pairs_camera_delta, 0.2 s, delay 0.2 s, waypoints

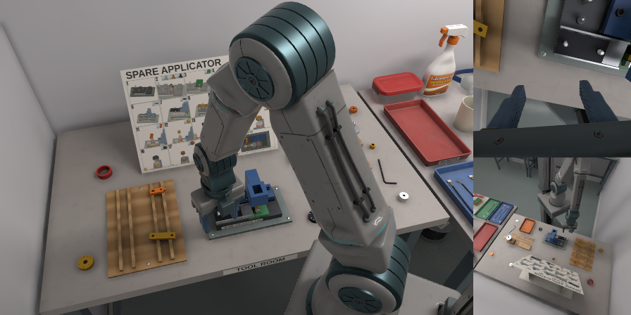R -39 149 940, 1 69 73, 85 -39 35, 65. Base. Camera 1677, -2 -69 -72

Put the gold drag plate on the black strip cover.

position x=-30 y=+68 z=-45 rotation rx=-1.0 ry=-16.0 rz=-16.9 grip=-13 | base forward=+0 left=+0 turn_left=+0.0
